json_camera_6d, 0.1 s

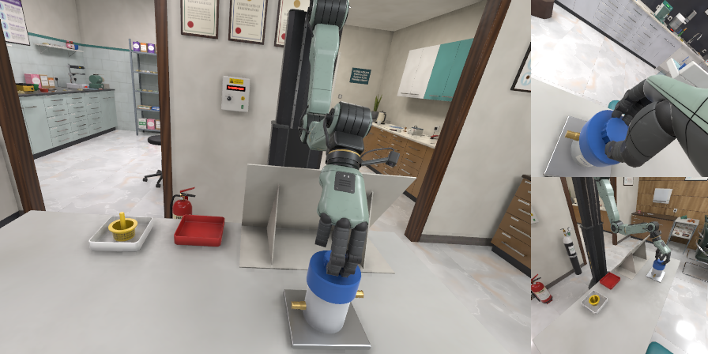R 135 148 460, -11 93 36, -21 33 -92, 39, tips 18 26 149, 31 84 150, 7 84 150, -14 51 67. Base. Camera 445, 10 -93 -35
{"arm": {"position": [0.135, 0.148, 0.460], "rotation": [0.972, 0.173, -0.161, -0.211, 0.329, -0.921], "gripper": 0.039, "thumb": [0.018, 0.026, 0.149], "index": [0.031, 0.084, 0.150], "middle": [0.007, 0.084, 0.150], "ring": [-0.014, 0.051, 0.067]}, "base": [0.000, 0.000, 0.000]}

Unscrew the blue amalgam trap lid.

{"arm": {"position": [0.135, 0.147, 0.460], "rotation": [0.993, 0.080, 0.090, 0.055, 0.362, -0.931], "gripper": 0.024, "thumb": [0.021, 0.059, 0.139], "index": [0.029, 0.066, 0.145], "middle": [0.007, 0.068, 0.144], "ring": [-0.014, 0.051, 0.067]}, "base": [0.000, 0.000, 0.000]}
